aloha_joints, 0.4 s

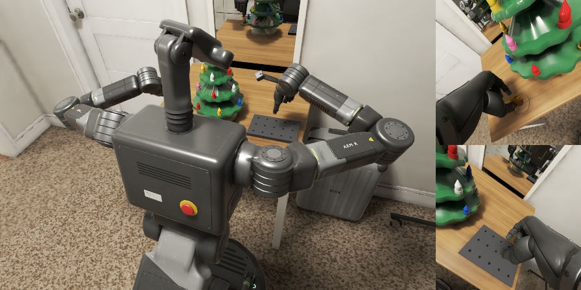R joints 90 51 -71 123 64 -77 65, 481 -127 913, -3 17 -98, 98 18 0, 13, tips 15 27 124, 15 67 125, 6 43 74, -10 40 66, -21 39 60. L joints 48 68 -34 139 53 -88 60, 411 258 864, 0 -4 -100, -100 -3 0, 8, tips 15 -31 125, 16 -65 126, 6 -43 74, -10 -40 66, -22 -39 60. Torso joints 190. Base. Camera -391 -315 1596, 64 32 -70, 39 -92 -7
[0.840, 1.186, -0.596, 2.434, 0.917, -1.527, 1.042, 0.08, 0.015, -0.031, 0.125, 0.016, -0.065, 0.126, 0.006, -0.043, 0.074, -0.010, -0.040, 0.066, -0.022, -0.039, 0.060, 1.572, 0.895, -1.248, 2.151, 1.109, -1.341, 1.129, 0.14, 0.015, 0.027, 0.124, 0.015, 0.067, 0.125, 0.006, 0.043, 0.074, -0.010, 0.040, 0.066, -0.021, 0.039, 0.060, 0.190, 0.000, 0.000, 0.000]

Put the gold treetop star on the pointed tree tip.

[0.795, 1.190, -0.615, 2.432, 0.866, -1.489, 1.049, 0.00, 0.015, -0.039, 0.125, 0.017, -0.053, 0.126, 0.006, -0.043, 0.074, -0.010, -0.040, 0.066, -0.022, -0.039, 0.060, 1.572, 0.895, -1.248, 2.151, 1.109, -1.341, 1.129, 0.14, 0.015, 0.027, 0.124, 0.015, 0.067, 0.125, 0.006, 0.043, 0.074, -0.010, 0.040, 0.065, -0.021, 0.039, 0.060, 0.190, 0.000, 0.000, 0.000]
